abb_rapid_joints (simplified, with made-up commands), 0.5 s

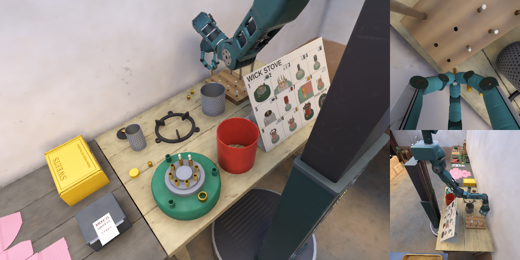R joints 13 30 70 -33 -76 -124, 560 -168 118, 1 0 -100, -38 92 0, 2, tips 0 -9 151, 7 4 151, -9 5 151. Torso joints 782. Base. Camera -197 460 707, 58 -37 -72, -61 -79 -9
MoveAbsJ [12.7,29.7,70.4,-32.6,-76.4,-124.1], v10, fine, tool0;
g_MoveTo 2.1;
Set_thumb [0.0,-9.2,150.9];
Set_index [7.3,4.2,151.4];
Set_middle [-9.1,5.2,151.2];
Set_torso [782.2];
Set_base [0.0,0.0,0.0];

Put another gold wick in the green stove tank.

MoveAbsJ [1.0,28.5,84.5,-39.3,-100.1,-114.1], v300, fine, tool0;
g_MoveTo 0.0;
Set_thumb [0.0,1.3,144.9];
Set_index [-6.7,-3.8,142.4];
Set_middle [5.1,-3.3,142.0];
Set_base [-0.2,0.0,0.0];
